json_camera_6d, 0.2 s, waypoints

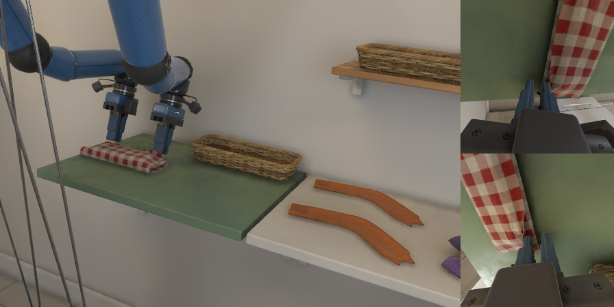R -191 -12 1334, -22 97 4, 40 6 91, 14. L -336 -48 1402, -23 97 4, -41 -6 -91, 14. Base. Camera 1234, 10 -95 -31
{"right": {"position": [-0.191, -0.012, 1.334], "rotation": [-0.888, -0.219, 0.405, 0.402, 0.059, 0.914], "gripper": 0.014}, "left": {"position": [-0.336, -0.048, 1.402], "rotation": [0.886, 0.222, -0.408, -0.406, -0.056, -0.912], "gripper": 0.014}, "base": [0.000, 0.000, 0.000]}

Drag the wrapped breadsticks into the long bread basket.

{"right": {"position": [-0.197, -0.026, 1.323], "rotation": [-0.888, -0.217, 0.406, 0.432, -0.088, 0.898], "gripper": 0.054}, "left": {"position": [-0.343, -0.064, 1.391], "rotation": [0.886, 0.223, -0.408, -0.434, 0.083, -0.897], "gripper": 0.054}, "base": [0.000, 0.000, 0.000]}
